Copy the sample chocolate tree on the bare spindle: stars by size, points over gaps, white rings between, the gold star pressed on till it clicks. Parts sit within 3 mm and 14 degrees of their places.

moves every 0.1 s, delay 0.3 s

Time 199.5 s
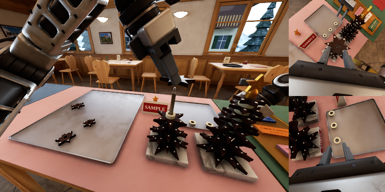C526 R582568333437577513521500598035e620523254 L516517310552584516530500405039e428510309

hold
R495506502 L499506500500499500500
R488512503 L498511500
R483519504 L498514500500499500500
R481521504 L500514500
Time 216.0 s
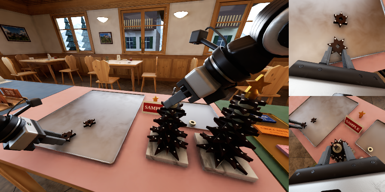C526 R518534312456577547573500568038e602484245 L420576313530584545583501444032e374531222

R509484492 L526464499500507499500
R516473490500495500500 L529464499500508499500
R521463490500490500497e519514488 L530465499500508500500
R526459495499487500500e516515492 L532467499500508500500
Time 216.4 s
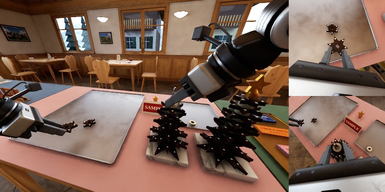C526 R520532310456577547573500568038e602484244 L427563313533584543579501438032e373531227

R529459501499485500500e511513499 L533468499500508500500
R533465510500484500500 L534469499500508500500
R537472518500484500500 L535470499500507500500
R538487525500485500500 L536471498500507499500
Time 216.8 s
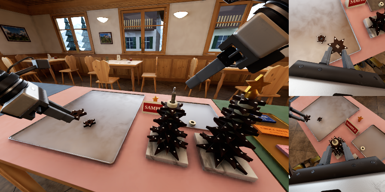C526 R532514308449577538560500580035e611491240 L442546312539584538569501428032e372533250

R537501529500485500500 L537472498500508499500e525490554
R534516530500485500500 L538473499500508500500e528484549
R530527530500485500500 L539475499500508500500e532482545
R525535528500485500500 L540477498500507500500
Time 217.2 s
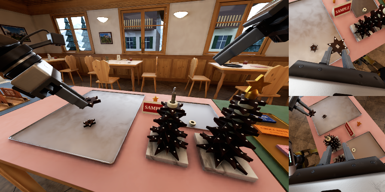C526 R548507318441577525539500592035e612497247 L458533312543584533561500421032e380531275

R521540525501485500500e495517524 L540478498500507500500
R518543521501485499500 L541480498500508500500
R516545519500486499500 L542482498500508499500
R512548517500485500500 L544486498500507499500
